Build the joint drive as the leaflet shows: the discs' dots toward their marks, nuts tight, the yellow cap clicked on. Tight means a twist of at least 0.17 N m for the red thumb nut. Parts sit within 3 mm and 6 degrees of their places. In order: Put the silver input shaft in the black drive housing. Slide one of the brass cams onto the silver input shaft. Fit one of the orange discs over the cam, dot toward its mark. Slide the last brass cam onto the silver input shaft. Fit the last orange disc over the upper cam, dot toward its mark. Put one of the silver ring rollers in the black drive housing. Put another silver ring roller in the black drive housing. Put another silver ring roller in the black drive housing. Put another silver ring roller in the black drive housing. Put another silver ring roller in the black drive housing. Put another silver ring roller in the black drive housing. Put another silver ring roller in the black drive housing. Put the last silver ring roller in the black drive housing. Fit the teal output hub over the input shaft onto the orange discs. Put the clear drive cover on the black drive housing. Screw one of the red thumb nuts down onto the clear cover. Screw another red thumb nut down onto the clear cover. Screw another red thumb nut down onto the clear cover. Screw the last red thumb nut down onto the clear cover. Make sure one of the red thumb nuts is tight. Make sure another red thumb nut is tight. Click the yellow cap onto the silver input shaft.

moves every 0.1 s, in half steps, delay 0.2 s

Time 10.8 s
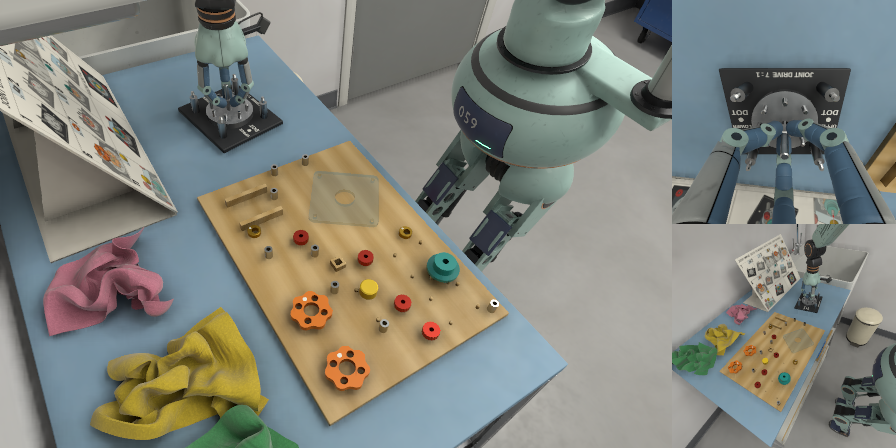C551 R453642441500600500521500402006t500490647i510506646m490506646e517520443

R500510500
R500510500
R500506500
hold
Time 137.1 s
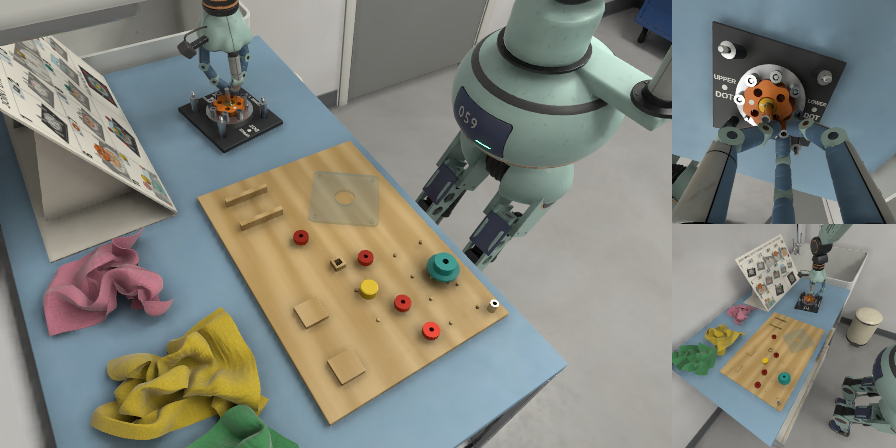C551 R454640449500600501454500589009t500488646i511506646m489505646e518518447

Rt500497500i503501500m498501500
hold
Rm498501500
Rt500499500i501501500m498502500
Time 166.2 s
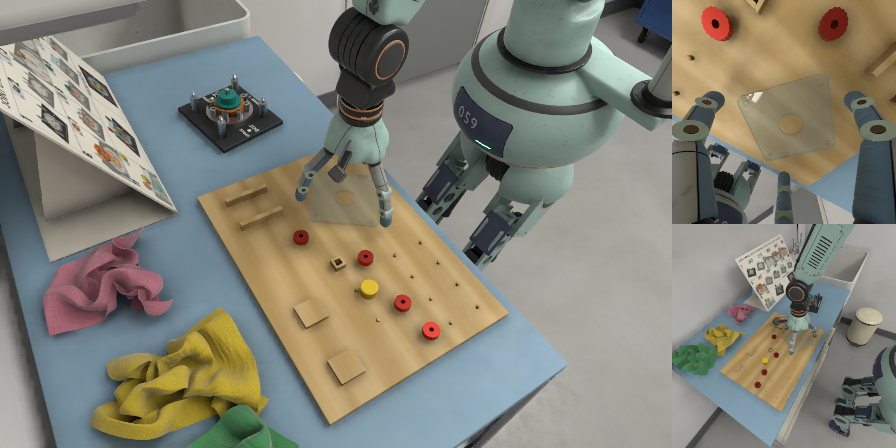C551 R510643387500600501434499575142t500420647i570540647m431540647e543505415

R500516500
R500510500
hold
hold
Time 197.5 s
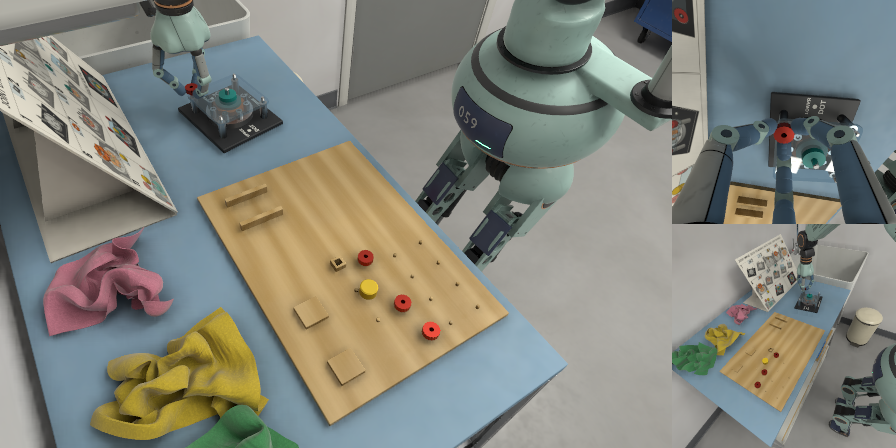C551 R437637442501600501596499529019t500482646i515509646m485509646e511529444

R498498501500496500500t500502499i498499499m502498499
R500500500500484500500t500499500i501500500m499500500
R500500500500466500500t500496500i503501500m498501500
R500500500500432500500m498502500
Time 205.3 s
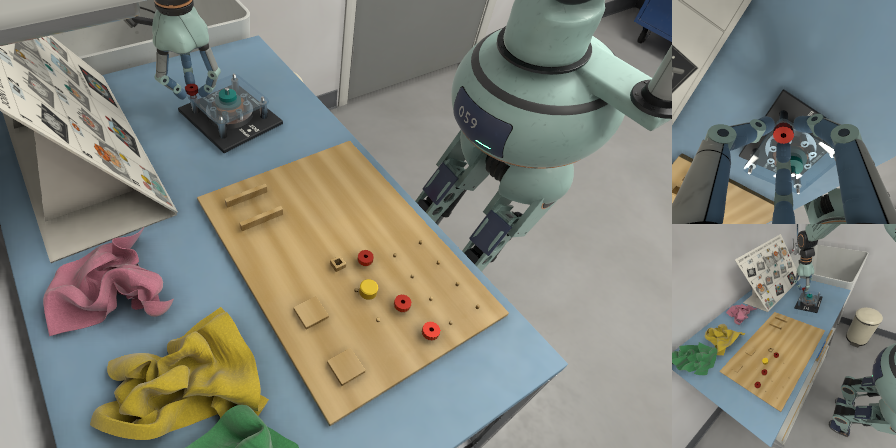C551 R437637442501600501561499579027t500479647i519510646m481510647e511529444

R500500500500378500500
R500500500500380500500
R500500500500382500500
R500500500499380498500
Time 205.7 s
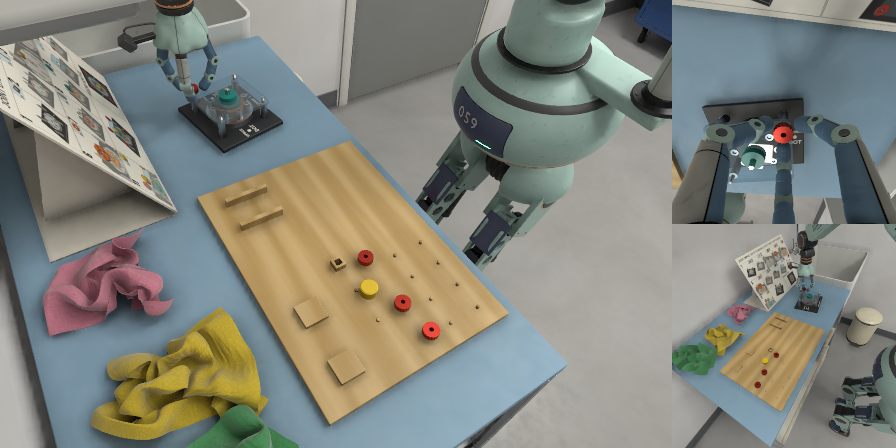C551 R437637442500600501476499597029t500477647i519511646m481511647e511529444

R500500500499380498500
R500500500500380500500
R500500500500380500500
R500500500500380500500
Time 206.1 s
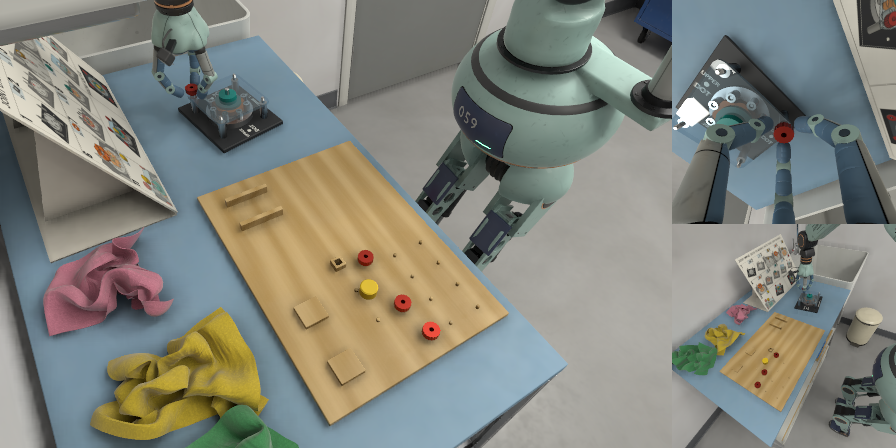C551 R437637442501600500409500542029t500477647i519511646m481511647e511529444

R500500500500380500500
R500500500500380500500
R500500500500382500500
R500500500500380500500
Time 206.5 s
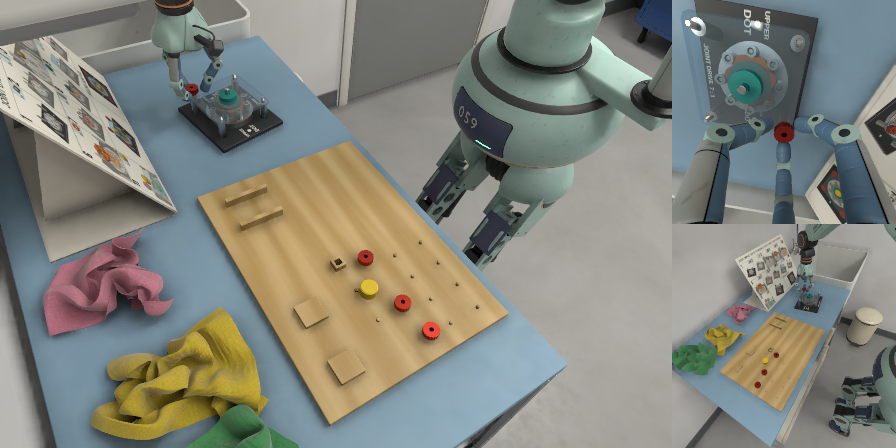C551 R437637442500600500411500455029t500477647i519511646m481511647e511529444

R500500500500380500500
R500500500500380500500
R500500500500380500500
R500500500500380500500
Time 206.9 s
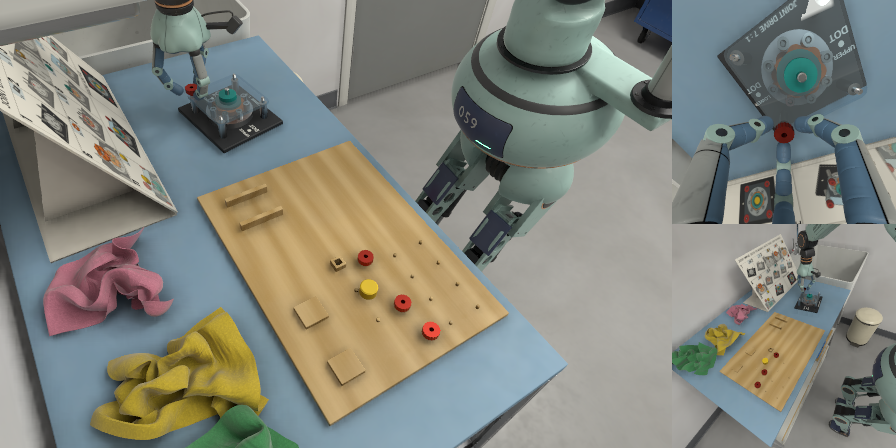C551 R437637442500600500479500402029t500477647i519511646m481511647e511529444

R500500500501380502500
R500500500501378502500
R500500500500382500500
R500500500500402500500
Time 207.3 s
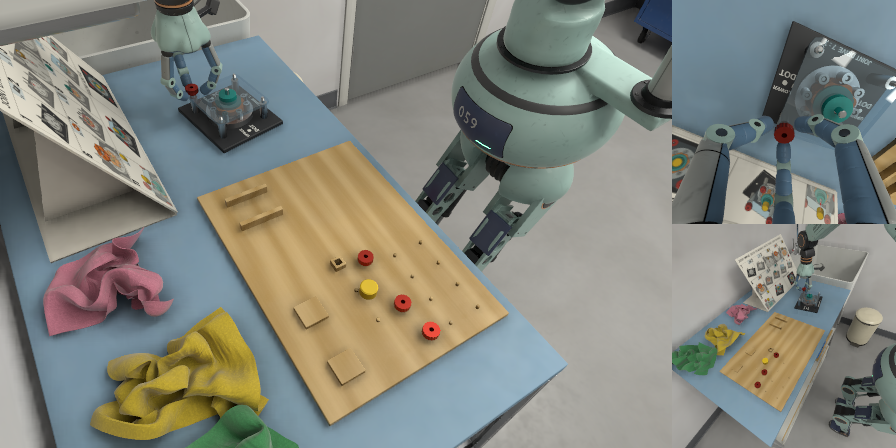C551 R437637442500600500563500422029t500477647i519511646m481511647e511529444

R500500500500430500500
R500500500500462500500
hold
hold
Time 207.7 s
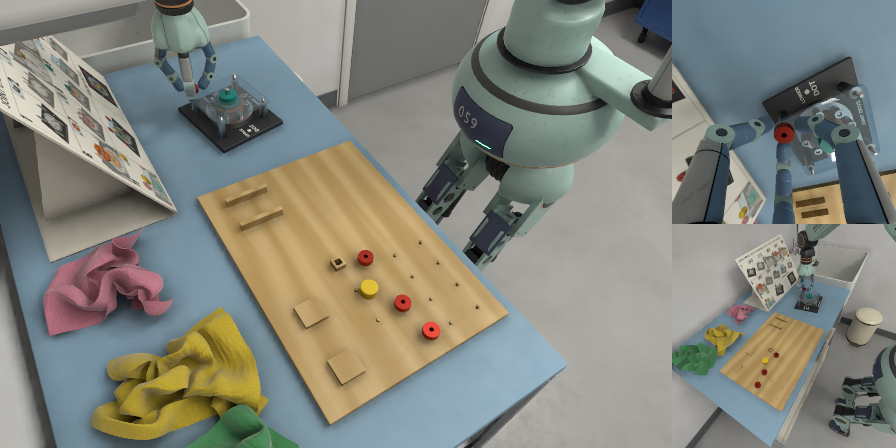C551 R437637442501600500597500476029t500477647i519511646m481511647e511529444

hold
Rt500505500i492495501m505498500
hold
Rt500505500i496498500m505498500
R500500500500504500500t500506500i500500499
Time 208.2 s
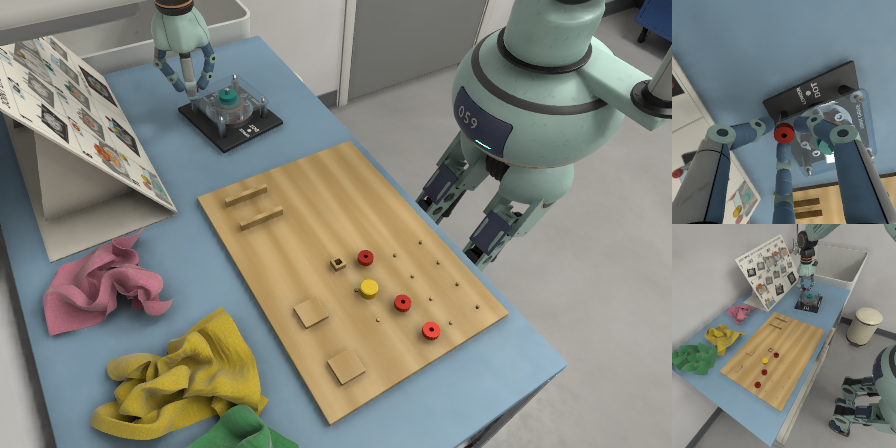C551 R437637442500600500598500478024t500480647i517510647m482510647e511529444

R500500500500516500500t500503499i494497497m504498498
R500500500500534500500t500505497i489494495m508495496
R500500500500570500500t500505497
R500500500500602500500
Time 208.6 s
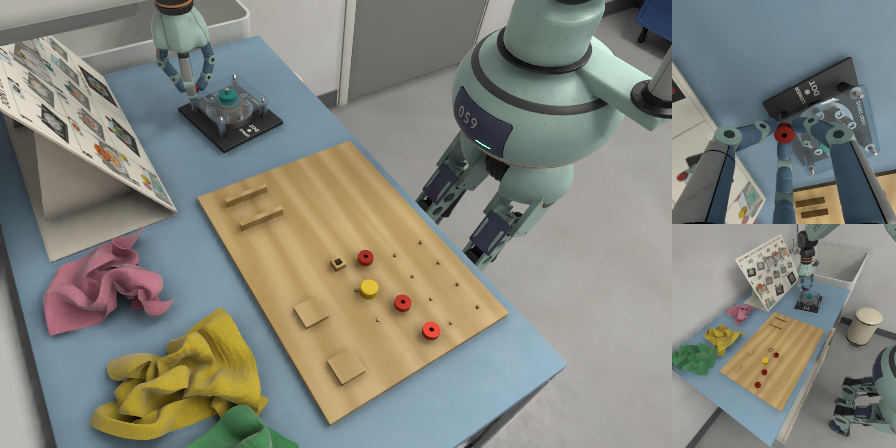C551 R437637442500600500595500470020t500483647i516509647m484510647e511529444

R500500500500616500500m508495496
R500500500500620500500t500506497i489495495m509495495
R500500500500618500500t500507497i488494495m510494495
R500500500500620500500i487494494
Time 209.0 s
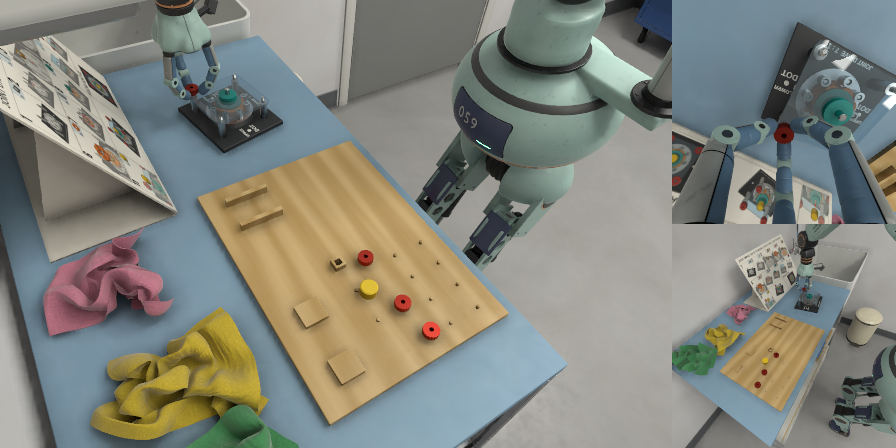C551 R437637442500600500549500413019t500483647i515508647m485509647e511529444

R498500501500620500500
R498500501500620500500
R498500501500620500500
R498500501500620500500
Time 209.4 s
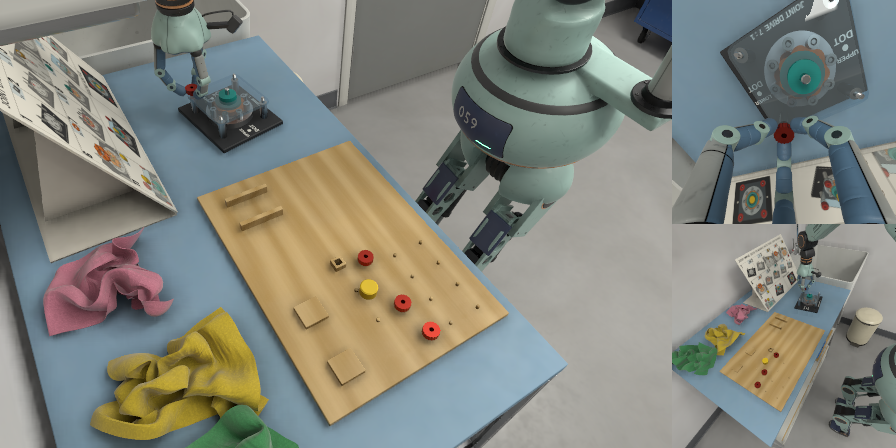C551 R437638442500600501463501407019t500483646i515508647m485509646e511529444

R500500500500622500500
R500500500500622500500
R498500501498620501500
R499500503498620501500
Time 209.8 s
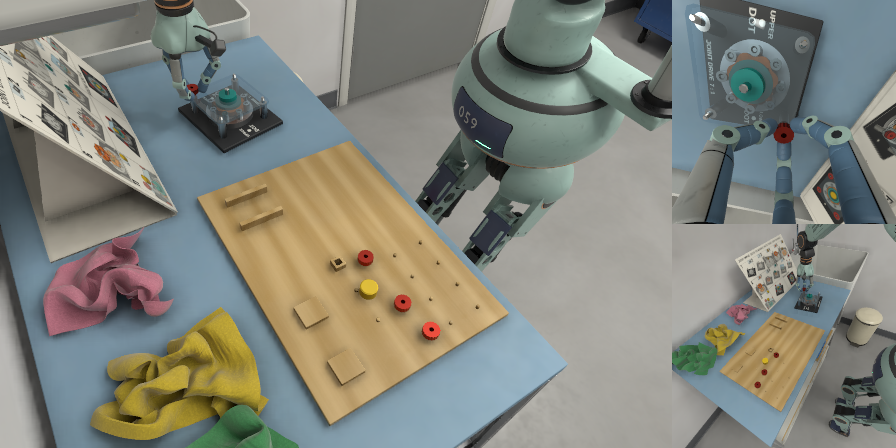C551 R437638442500600501404501471019t500483647i515508647m485509646e511529444

R501500502500620500500
R500500500500620500500
R500500500500620500500t500508496i487496494
R501500502500622500500
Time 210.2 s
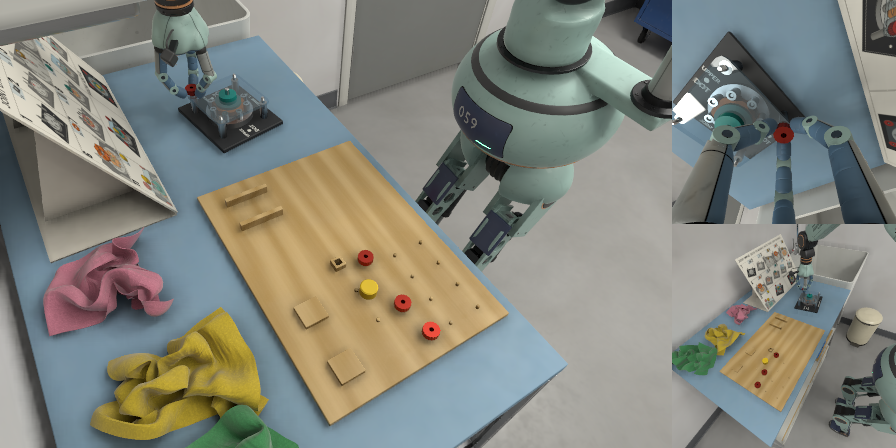C551 R437638442500600501417500556019t500483647i515508647m485508646e511529444

R500500500500620500500
R500500500500620500500
R500500500500618500500
R500500500500622500500
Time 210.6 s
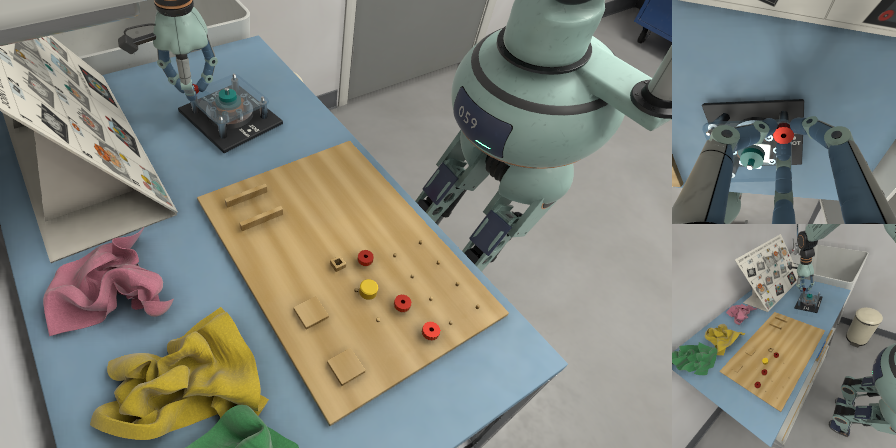C551 R437638442500600501493499600019t500483646i515508647m485508647e511529444

R500500500500620500500
R500500500500614500500
R500500500500596500500
R500500500500572500500
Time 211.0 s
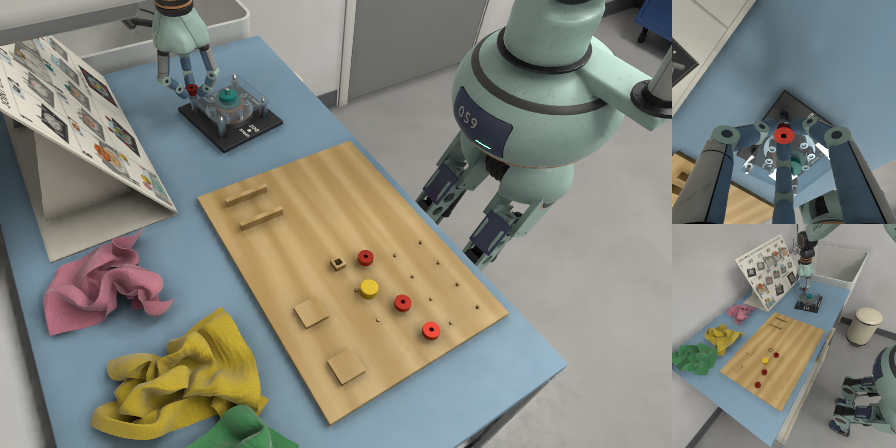C551 R437638442501600501573499568019t500483646i515509647m484508647e511529444

R502500499500540500500t500506498i488497496m509496496
Rt500505498i488499496m508496496
Ri486500495m509495495
Rt500507497i485500494m510494495
